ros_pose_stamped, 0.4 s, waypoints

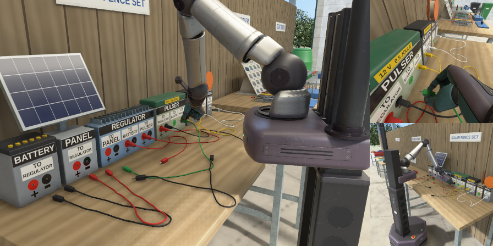R 410 -424 88, 53 -20 -82, -36 -93 -1, 3, tips 15 33 124, 16 58 126, 7 45 62, -10 42 56, -22 42 51. Base. Camera 174 799 425, 18 -94 -27, -98 -19 0
pose: {position: {x: 0.4100, y: -0.4239, z: 0.0877}, orientation: {x: 0.938, y: -0.176, z: 0.294, w: 0.052}}
gripper: {position: 0.0032}
thumb: {thumb_x: 0.0151, thumb_y: 0.0333, thumb_z: 0.1243}
index: {index_x: 0.0158, index_y: 0.0579, index_z: 0.1256}
middle: {middle_x: 0.0067, middle_y: 0.0451, middle_z: 0.0625}
ring: {ring_x: -0.0104, ring_y: 0.0425, ring_z: 0.0559}
little: {little_x: -0.0218, little_y: 0.0416, little_z: 0.0510}
base: {forward: 0.0000, left: 0.0000, turn_left: 0.000}

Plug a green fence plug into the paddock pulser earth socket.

pose: {position: {x: 0.4258, y: -0.4730, z: 0.0574}, orientation: {x: 0.938, y: -0.176, z: 0.293, w: 0.053}}
gripper: {position: 0.0000}
thumb: {thumb_x: 0.0172, thumb_y: 0.0463, thumb_z: 0.1198}
index: {index_x: 0.0183, index_y: 0.0452, index_z: 0.1205}
middle: {middle_x: 0.0066, middle_y: 0.0445, middle_z: 0.0626}
ring: {ring_x: -0.0104, ring_y: 0.0435, ring_z: 0.0559}
little: {little_x: -0.0214, little_y: 0.0415, little_z: 0.0510}
base: {forward: -0.0001, left: -0.0001, turn_left: 0.000}
